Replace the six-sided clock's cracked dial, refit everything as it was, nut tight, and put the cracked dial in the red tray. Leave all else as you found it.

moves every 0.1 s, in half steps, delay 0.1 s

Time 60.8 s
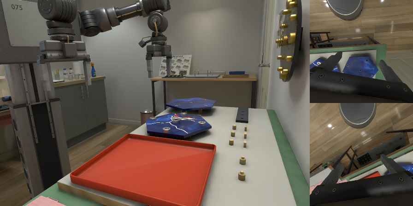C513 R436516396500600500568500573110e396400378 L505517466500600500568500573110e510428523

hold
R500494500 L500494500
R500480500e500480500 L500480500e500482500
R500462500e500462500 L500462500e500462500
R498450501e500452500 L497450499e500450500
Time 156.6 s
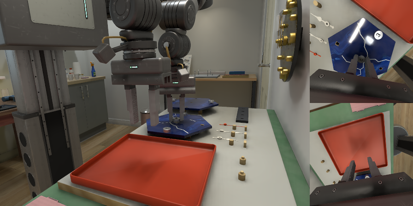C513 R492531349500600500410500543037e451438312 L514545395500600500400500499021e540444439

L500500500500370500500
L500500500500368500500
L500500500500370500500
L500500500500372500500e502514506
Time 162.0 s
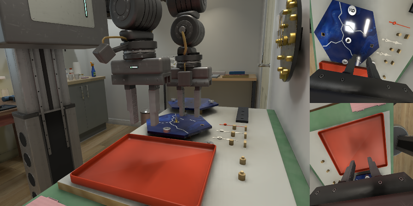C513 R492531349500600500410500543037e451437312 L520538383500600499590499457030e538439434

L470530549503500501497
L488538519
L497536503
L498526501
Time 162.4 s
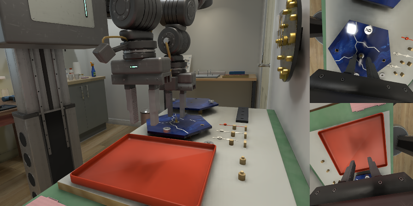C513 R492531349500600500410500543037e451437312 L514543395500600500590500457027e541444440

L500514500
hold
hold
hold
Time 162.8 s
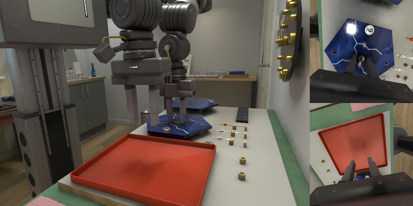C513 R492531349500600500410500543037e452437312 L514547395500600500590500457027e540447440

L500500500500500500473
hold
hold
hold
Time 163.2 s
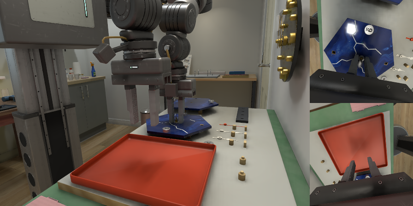C513 R492531349500600500410500543037e452437312 L514547395500600500590500457018e540446440

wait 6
L500502500
hold
hold
L498488501
L500474500
L501460497e502466499
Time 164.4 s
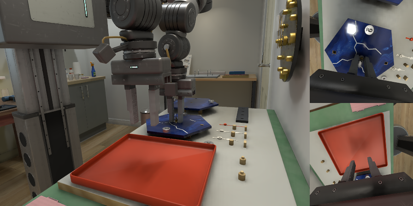C513 R492531349500600500410500543037e451437312 L514545395500600500590500457017e540446440

L507456491e501462496
L521468469e494470483
L540486444
L553496422
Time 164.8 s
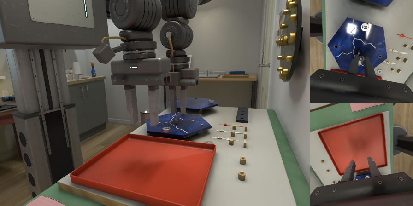C513 R492531349500600500410500543037e452437312 L516538391500600500590500457017e540440439

L561500413
L562500411
L562500411
L561502413
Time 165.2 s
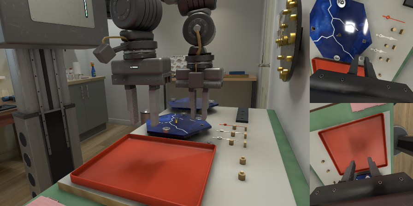C513 R492531349500600500410500543037e451437312 L528538373499600501590501457017e534440429

L559510416
L546530433
L529552456
L512562481
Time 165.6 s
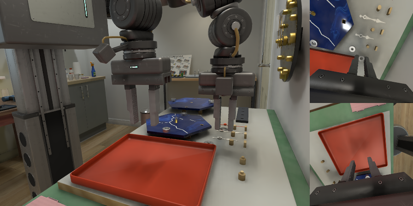C513 R492531349500600500410500543037e451437312 L538542358499600500590501457017e521446413

L504554494
L500542500
L501528502
L500514500
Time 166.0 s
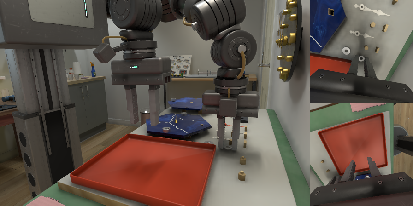C513 R492531349500600500410500543037e451437312 L539551357500600500590500457017e513456408

L500504500500500500511
hold
hold
hold
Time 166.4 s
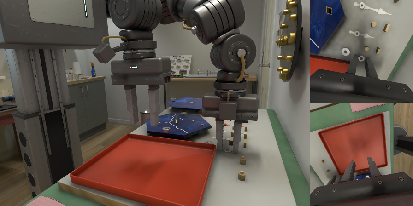C513 R492531349500600500410500543037e451437312 L539553357500600500590500457028e512458407

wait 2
L500484500
L500464500
L499438504e539438520
L495426515
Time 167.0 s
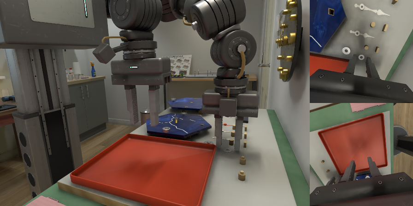C513 R492531349500600500410500543037e451437312 L539549357500600500590500457028e514455408

L487438547
R501500504 L473466581500500500503
R507504513 L467486607
R512508530 L465496612501500502505
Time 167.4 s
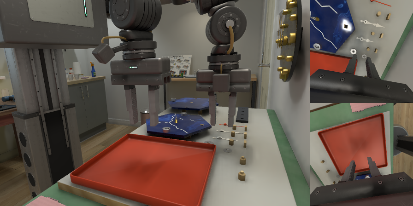C513 R492531349500600500410500543037e452437312 L537538365501600500590500457028e528442420

R522516550 L463500612
R529522566 L461500613
R537526580500498500500 L462502615
R539528588 L464504614501500502503
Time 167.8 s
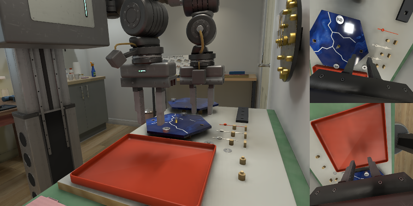C513 R496534358500600500410500543037e457440319 L530537387500600500590500457033e541440440

R541530587 L465508612
R535532575 L467512600e521502571
R521534548e523520553 L476526565e511514543
R509534520 L488538527e502528516
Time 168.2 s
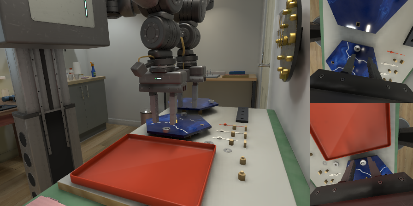C513 R504540374500600500409500542037e466446335 L524539409500600499590500457036e547441457

R503530501 L495540504e498530501
R501524496 L499530498
R497516499 L500516500
L501504502
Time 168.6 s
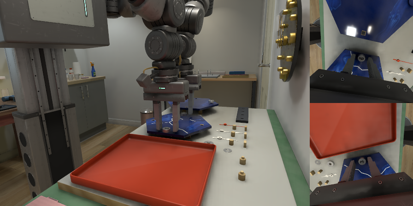C513 R506547377500600500409500542037e467449339 L522546412500600500590500457036e547446459

hold
R500500500500500500463 L498500501500500500464
hold
hold
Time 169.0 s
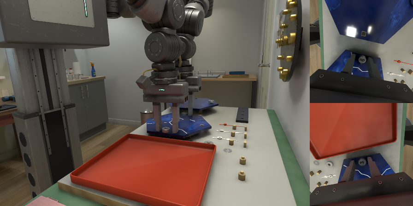C513 R505547377500600500409500542034e467450339 L522546413500600500590500457032e547447459

hold
hold
hold
hold
R501498502 L499498498
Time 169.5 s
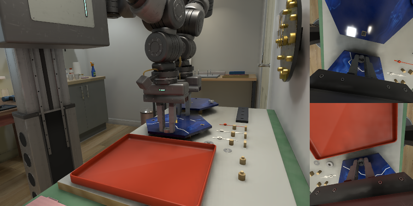C513 R506547377500600500409500542017e467450339 L522546413500600500590500457017e547447459

R501494502 L499494496
R501486504 L499486496
R501476504 L499476496
R499464504500500500500 L497464497
R498456501 L495454493
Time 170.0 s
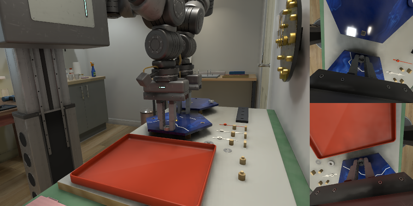C513 R506545377500600500410500543017e468448339 L522544412500600501590501457017e547445459

R492458484 L490456476
R485466463 L482464455
R478480436 L474480431500500500500
R471490417 L467490412
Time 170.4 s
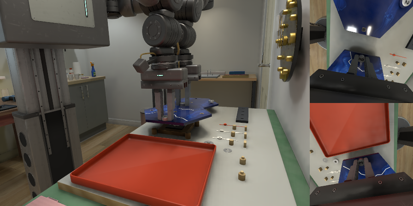C513 R504537374500600499410500543017e466443334 L521537409500600500591500457019e547440456

R466498408 L462496403e466498408
R466498408 L462498403498500501500e462498409
R466498408500498500500 L462498403
R466498410e450486435 L460498404
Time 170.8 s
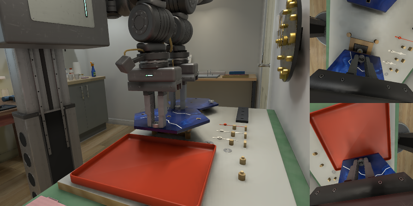C513 R498536356500600500410500543017e458442319 L514535391500600501591501458019e540440439

R466498410 L463498405
R466498410 L463498405
R470500413 L464500409
R474504424 L468504420
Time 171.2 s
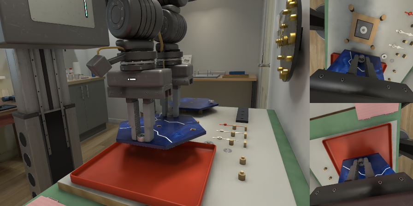C513 R491536338500600499409500542017e447439307 L507535373500600501591501458019e530441423

R483518451 L477518447497500499500
R493532479 L487534475
R499536498 L495538493
R503530503 L499530498
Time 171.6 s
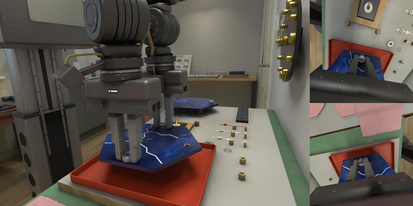C513 R486540326500600500409500542017e440441301 L502539362500600501591500459019e522445414

R501516504 L499516498
hold
hold
hold
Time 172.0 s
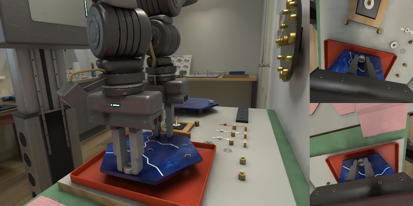C513 R486544326500600499409500542017e440444301 L503543362500600500591500459019e521448413

hold
hold
R504510505 L497510499
R502522506 L498520501
